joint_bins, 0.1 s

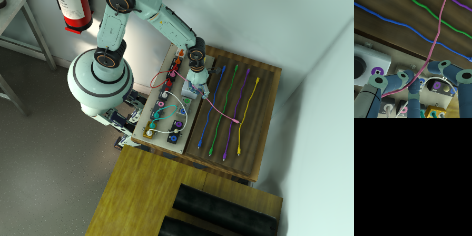R joints -3 -3 123 -17 38 111, 395 -18 930, 23 -15 -96, -11 -99 13, 15, tips 0 -7 145, 29 17 147, -4 4 143. Torso joints 158. Base. Camera 436 -778 2196, -7 43 -90, 95 31 8

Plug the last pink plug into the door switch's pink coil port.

135 135 117 132 127 118 0 128 128 128 128 128 128 128 128 128 128 128 128 128
